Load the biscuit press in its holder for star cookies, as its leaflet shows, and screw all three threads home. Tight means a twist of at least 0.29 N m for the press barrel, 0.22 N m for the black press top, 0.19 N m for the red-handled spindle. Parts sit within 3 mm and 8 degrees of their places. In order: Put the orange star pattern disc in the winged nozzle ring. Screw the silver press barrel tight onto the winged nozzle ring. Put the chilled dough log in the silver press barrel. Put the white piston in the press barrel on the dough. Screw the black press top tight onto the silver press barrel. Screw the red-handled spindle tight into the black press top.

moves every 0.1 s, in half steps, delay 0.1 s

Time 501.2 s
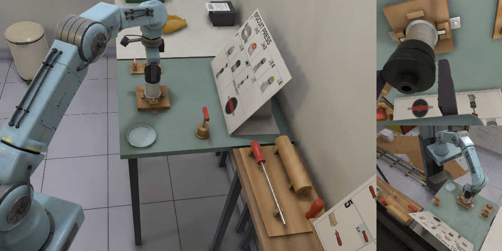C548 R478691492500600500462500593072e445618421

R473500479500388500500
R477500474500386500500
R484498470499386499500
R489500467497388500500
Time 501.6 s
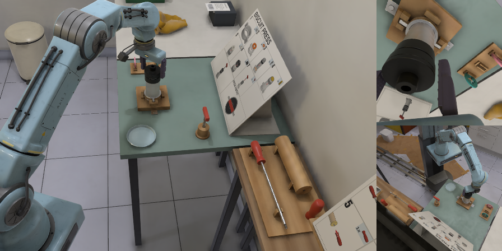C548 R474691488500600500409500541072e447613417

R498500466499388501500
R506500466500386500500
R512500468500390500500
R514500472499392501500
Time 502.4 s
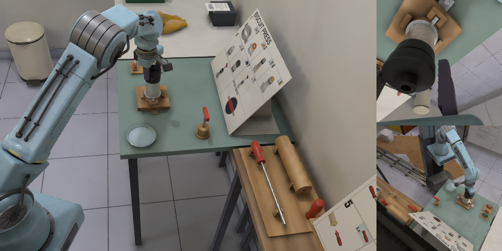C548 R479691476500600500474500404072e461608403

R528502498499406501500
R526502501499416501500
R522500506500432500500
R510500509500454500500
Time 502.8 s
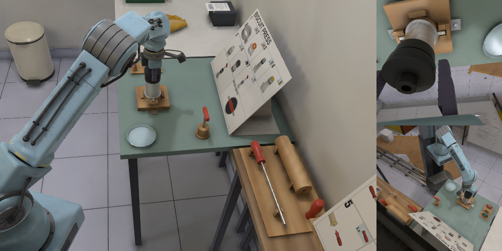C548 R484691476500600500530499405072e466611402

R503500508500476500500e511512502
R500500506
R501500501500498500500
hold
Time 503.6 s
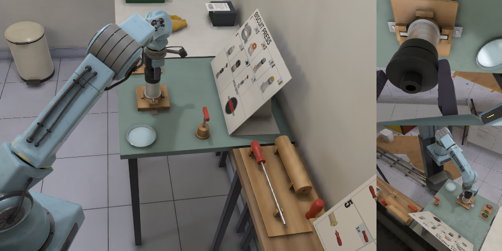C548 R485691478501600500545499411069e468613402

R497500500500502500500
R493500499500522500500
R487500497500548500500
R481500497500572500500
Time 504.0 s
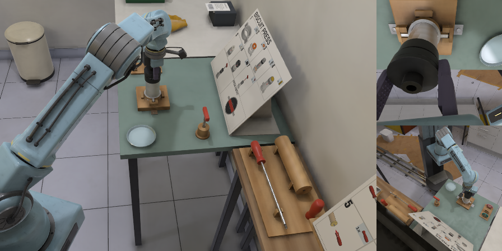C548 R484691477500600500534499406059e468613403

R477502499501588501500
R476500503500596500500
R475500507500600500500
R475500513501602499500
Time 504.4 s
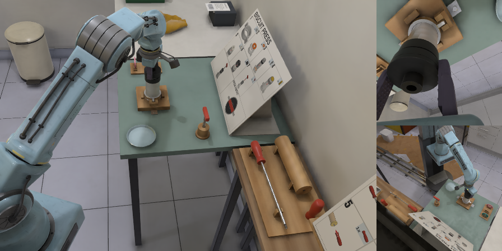C548 R480691477500600499469499405059e463610404

R478500518501606499500
R483500522500608500500
R487500526501610499500
R492500527501612499500
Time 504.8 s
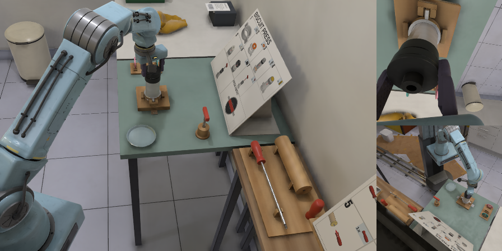C548 R475691481499600499410499456059e455608409

R498500530501612499500
R505500528501612499500
R510500528501612499500e485522526
R516498525501612499500
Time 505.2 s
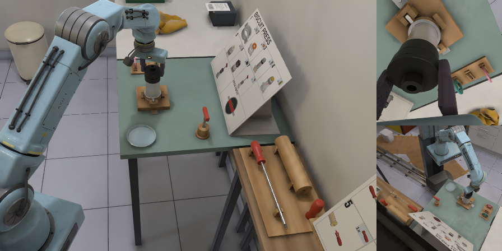C548 R475691488499600500412500548059e448613416

R521498521500610500500
R522498517500610500500
R526498513500612497500
R527498505500610497500
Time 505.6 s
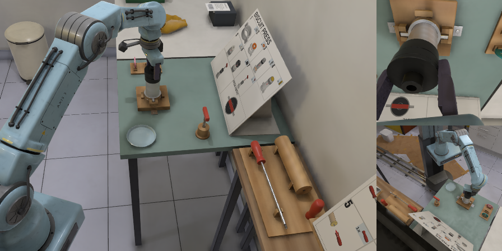C548 R479692491499600500467500594059e446617420

R528498498501610499500
R529498494501614499500
R526498488500610500500
R523498483500610500500
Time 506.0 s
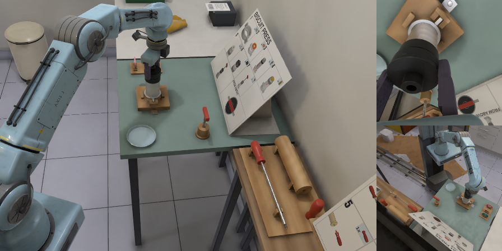C548 R486692490500600500557500582059e444621424

R519498479501610499500
R513498477500612500500
R508498473500612500500
R503496473500612500500
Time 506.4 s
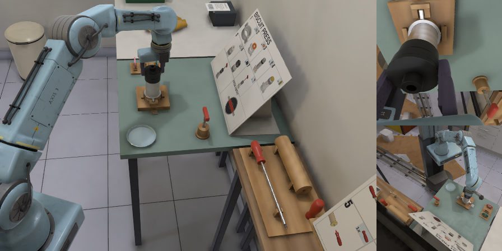C548 R489692485500600500599500512059e439619424

R495496472500612500500
R491498474500606500500
R489498479500592500500
R489498485500574500500e475492502
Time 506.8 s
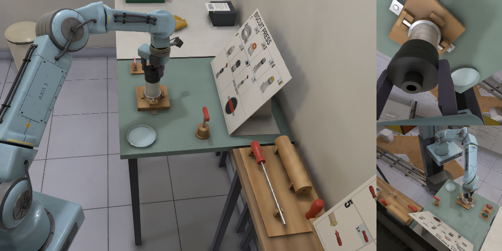C548 R488692481500600500584500446059e433618426

R489498488500558500500e480494501
R491498492501542501500
R494498495501528501500
R497498497500516500500
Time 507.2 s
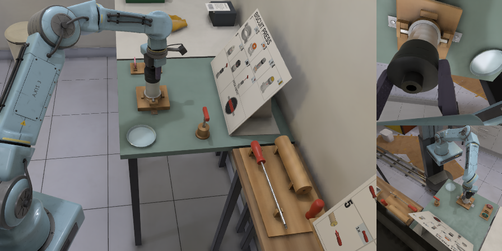C548 R486692478500600500556500417059e428617426

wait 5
R501496499
hold
hold
R501496496500502500515
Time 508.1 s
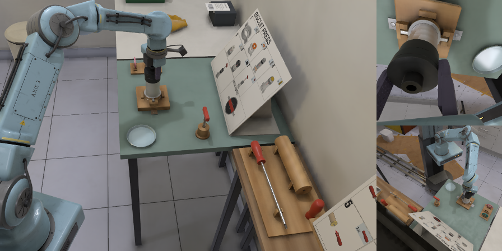C548 R486692478500600500554499416059e428617427

R502496494
R504496493
R504500496
R503502497
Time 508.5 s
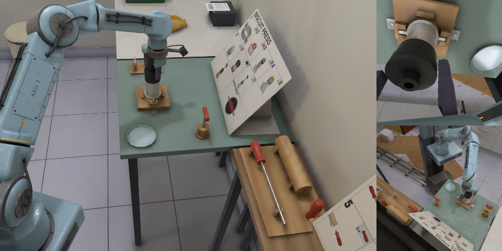C548 R487691477500600500553499416072e428617426

hold
hold
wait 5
R500490500
R500478500
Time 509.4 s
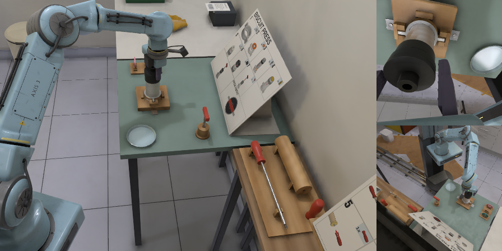C548 R487691477500600499553499415072e428617426

R504462498500494500500
R512452495500486500500
R528454487500468500500
R541464480500448500500
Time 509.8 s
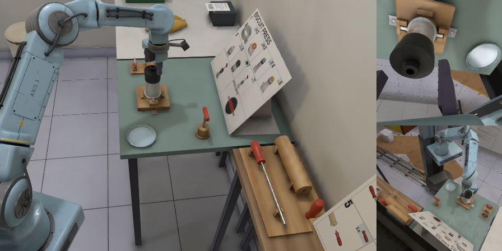C548 R488684476501600500558499418072e429614424

R557478478500428500500
R565492475499412501500
R569498473499404501500
R565500475500404500500
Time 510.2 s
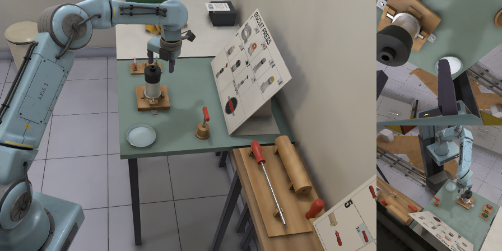C548 R499679472501600500591499458072e440611419

R559502475500402500500
R555508477499402501500
R552514474499402501500
R547520474500404500500
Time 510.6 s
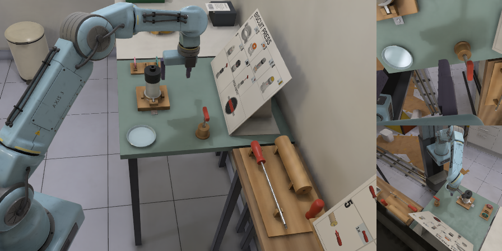C548 R513679466500600500596500530072e453612413

R541524472500402500500
R536530471500402500500
R533534468500402500500
R530534466499408499500
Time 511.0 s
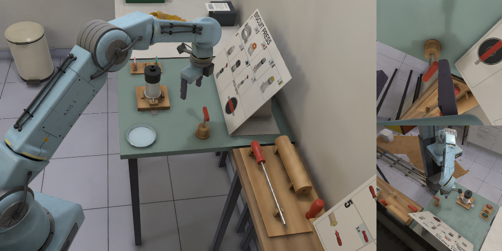C548 R522684460500600501551500586072e463614407

R524532467499420499500
R518528473499436501500
R512520481499460501500
R506514490500480500500
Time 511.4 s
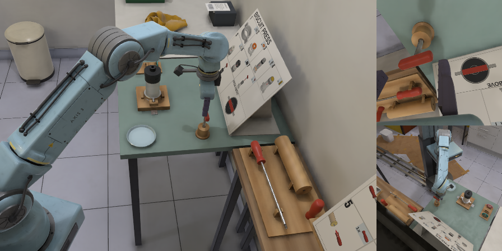C548 R527691454500600500493500600072e470614402

R501506496
R501502499500498500500
hold
hold
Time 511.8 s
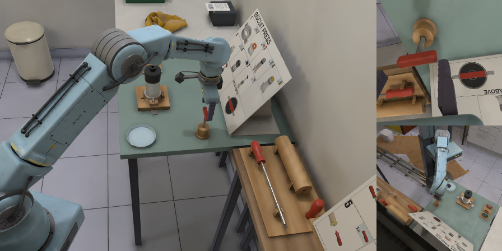C548 R528693452500600500484500599072e471615401

R499506501
R499514504
R499534504
R501548501
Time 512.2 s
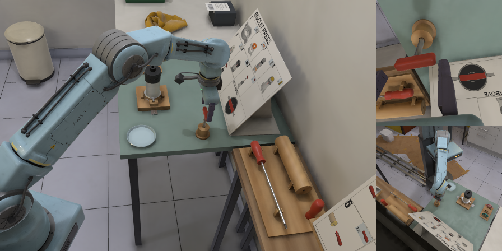C548 R528697453500600500484500599072e472616402

R500552497
R500544494
R500530494
R501516496
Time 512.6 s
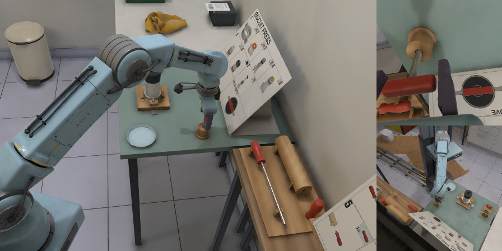C548 R528705452500600500484500599072e473619403

hold
R501500499
hold
R500500500
R500500500500500500478
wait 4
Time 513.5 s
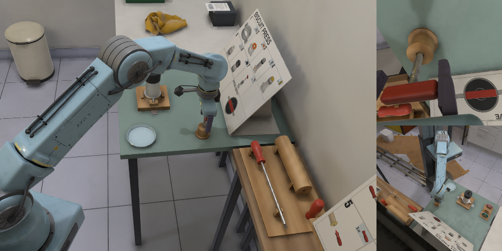C548 R528707452500600500484500599072e474620403

hold
hold
hold
hold
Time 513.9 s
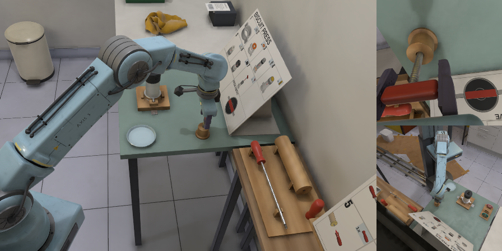C548 R528707452500600500484500599057e474620403

hold
R500500500500500500490
hold
hold
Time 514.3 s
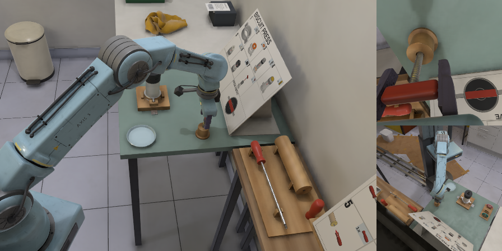C548 R528707452500600500484500599057e474620403

hold
hold
R499490501
R499478501
R500458500
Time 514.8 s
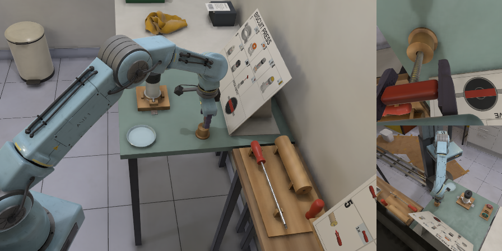C548 R528705452500600500484500599057e473619403

R500442500500496500500
R493426502500484500500
R482420505500470500500
R474418509500452500500
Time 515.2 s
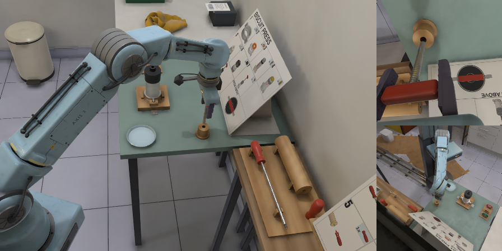C548 R527692452500600500476500597057e471614401

R464420511500432500500
R459424510499418501500
R455428508499410501500
R454434510500406500500e484464473
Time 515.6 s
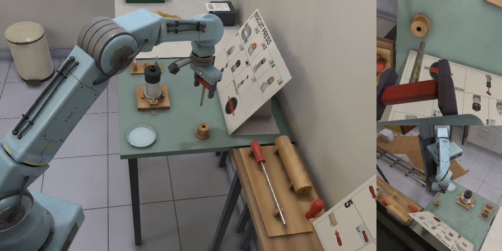C548 R518673454500600500424500565057e465603395

R451444510500404500500e486470474
R450462514500406500500
R443476522500404500500
R442488526500404500500
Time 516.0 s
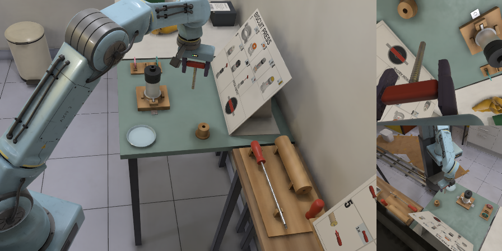C548 R508664457500600500400500508057e463599391

R444498530499406501500
R447500533500406500500
R447500536500404500500
R451498537500404500500
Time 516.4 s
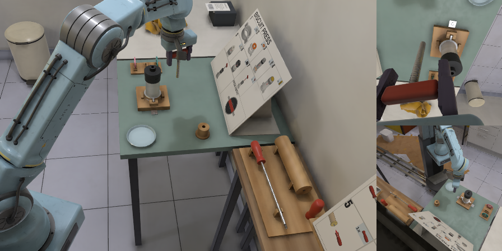C548 R496664463500600500420500440057e460597392

R456502538500408500500
R459504541500410500500
R463504542500416500500
R470510537501430501500
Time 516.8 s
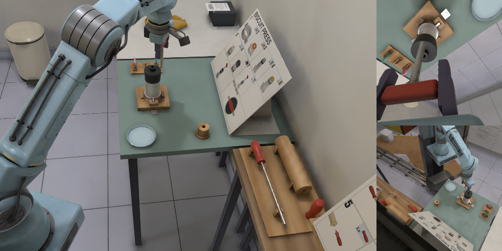C548 R486664473501600500484500401057e459601397

R479514527501448501500
R490512515500470500500
R495510509500488500500
R497508503500496500500
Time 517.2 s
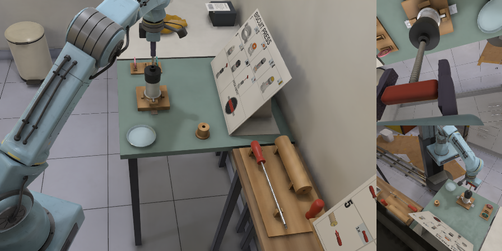C548 R483666477500600500510500400057e460603399

hold
hold
R500498500
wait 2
R500500500
R500502500
R500504500
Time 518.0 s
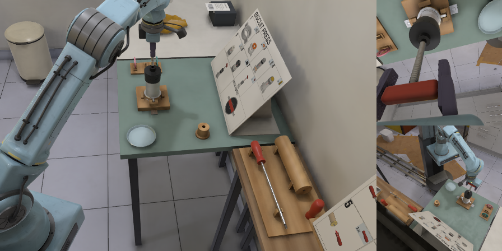C548 R483667477500600500511500401057e460603400

R500506500
R499506499499500499500
R499508499
R500508500
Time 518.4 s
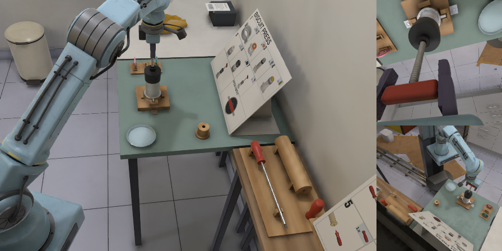C548 R483668477501600500511500401057e460604400

R500508500
R500508500
R500508500
R500508500
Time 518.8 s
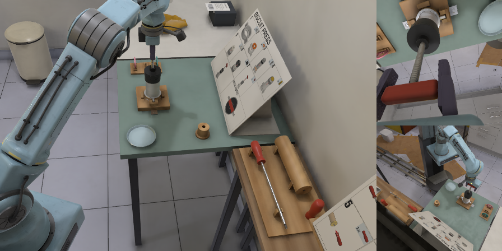C548 R482670477501600499511499401057e460604400

R500508500
R500508500
R500510500
R500508500
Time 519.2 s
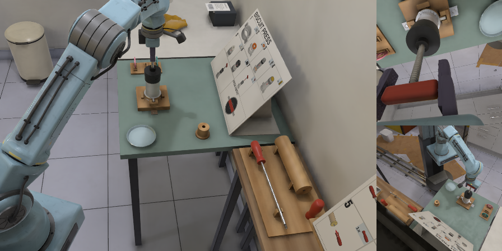C548 R482672477501600499511499401057e460604400

R499510501
R500500500
hold
hold
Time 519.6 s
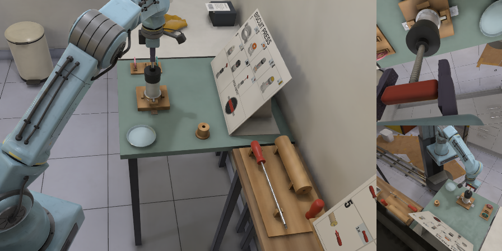C548 R482672477501600500511499401057e461604400

hold
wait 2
R494500500500522500500
R487500502500548500500
R480500504500574500500
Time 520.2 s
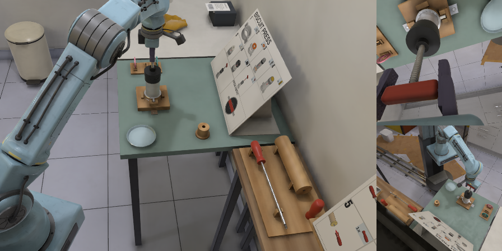C548 R481672477500600499493499400057e459604401

R478500507500592500500
R477500511500600500500
R478500515500606500500
R483500519500606500500
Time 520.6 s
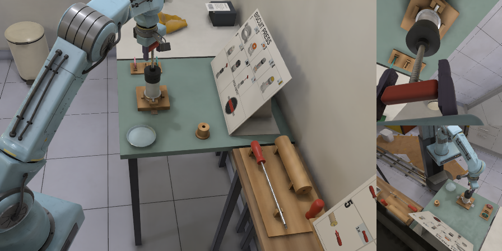C548 R477672479500600499436499424057e455602403

R486500522500606500500
R492500525500606500500
R496500526500610500500
R502500528500612500500
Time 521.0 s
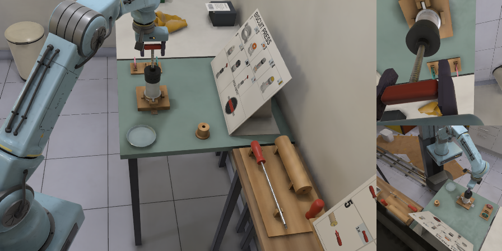C548 R475672484500600499400499493057e449604408

R506500527500610500500
R511500523500610500500
R517500520501612501500
R521500516501614501500
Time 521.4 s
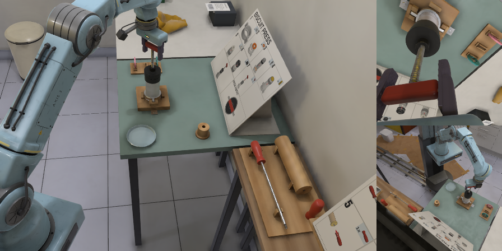C548 R477672490499600500436500577057e444610416

R523498513500612500500e503526518
R526498507500610500500
R527498500501612501500
R527498494503612500500
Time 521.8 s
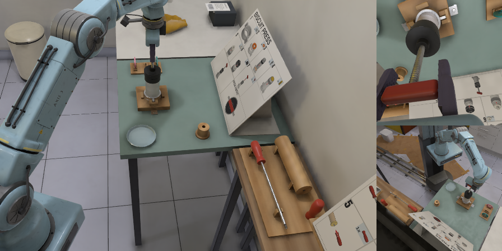C548 R483673491499600501514499599057e445615419

R525498490501612499500
R522498485500612500500
R519498482500610500500
R514498478501612499500
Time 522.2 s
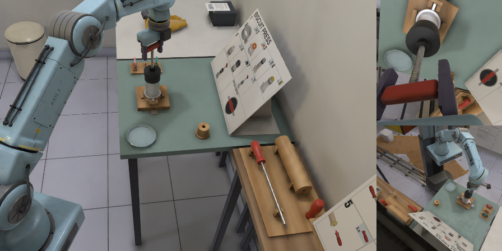C548 R488673488500600500583500556057e443615420

R510498474503610500500
R504498471503612500500
R498498472500612500500
R491496474500612500500
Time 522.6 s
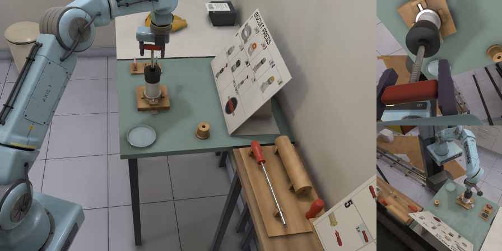C548 R489673483501600501599500486057e439612420

R487496475501610499500
R485496481501596499500
R487496488500574500500
R488498492500558500500
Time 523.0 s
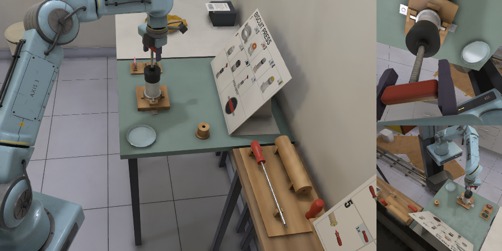C548 R486673479501600500562499422057e430610421

R490498494500554500500
R490498494500550500500e463520521
R491498495500546500500e450542536
R489498498501540499500e447556544
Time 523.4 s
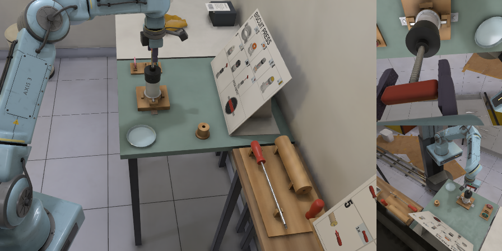C548 R484673477500600499527499404057e424612424

R492496501501528499500e464542529
hold
hold
hold
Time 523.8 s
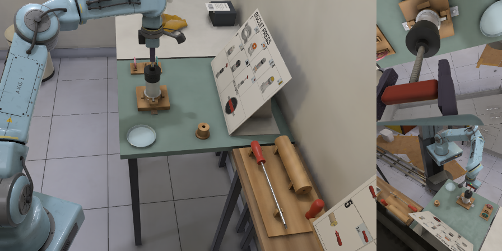C548 R482673477501600499511499401057e416620430

R500498497500500500515
R500500494e493506505
R501500493500496500500e492508506
R504502493500488500500e496508504
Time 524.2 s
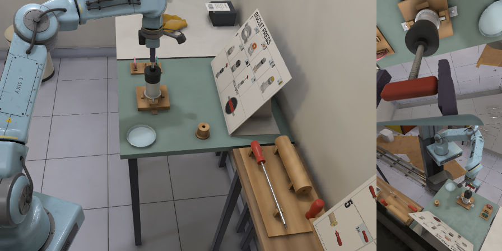C548 R482673476501600499511499401072e416620430

R512500495500468500500e507504501
R518500500500444500500e521494494
R525502511500416500500
R527500518500394500500
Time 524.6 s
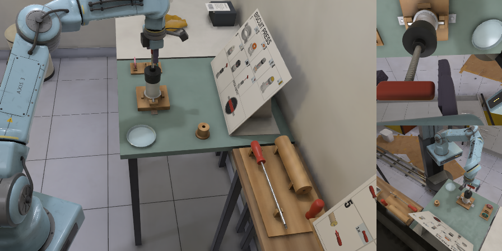C548 R486673477501600500550499413072e420620429

R526500525500384500500
R520500529500386500500
R512500532497386500500
R504500535497386500500
